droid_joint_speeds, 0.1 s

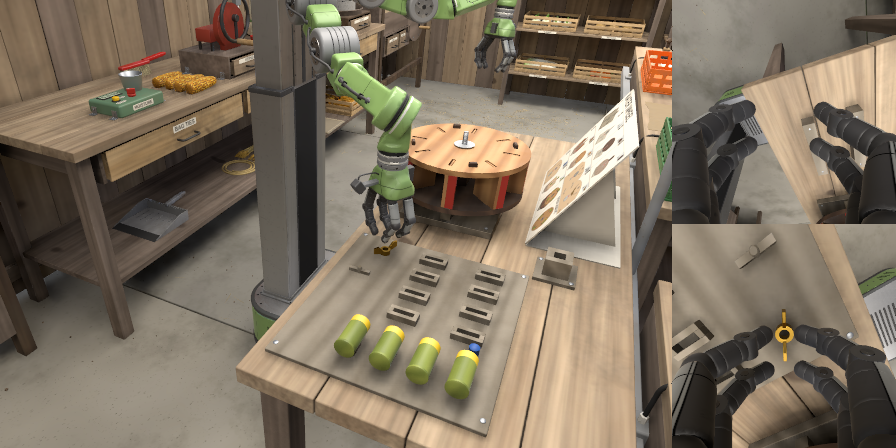R joints 42 -13 63 37 146 106 -45, 392 -472 866, -1 1 -100, -86 51 1, 18, tips 18 -17 146, 18 17 146, -18 17 146, -18 -17 146. L joints 40 -13 75 46 122 151 -121, 399 443 1007, -4 -13 -99, 94 -34 0, 50, tips 18 33 147, 18 -33 147, -18 -33 146, -18 33 147. Torso joints 826. Base. Camera 684 -1319 1414, -37 77 -52, 90 44 1

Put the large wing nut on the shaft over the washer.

[0.01, 0.14, -0.28, -0.06, 0.12, -0.27, 0.13, 0.89, 0.000, -0.010, 0.005, 0.000, 0.000, 0.000, 0.000, 0.000, 0.000, 0.000, 0.000, 0.000, 0.00, 0.00, 0.00, 0.00, 0.00, 0.00, 0.00, 0.60, 0.000, 0.000, 0.000, 0.000, 0.000, 0.000, 0.000, 0.000, 0.000, 0.000, 0.000, 0.000, 0.000, 0.000, 0.000, 0.00]
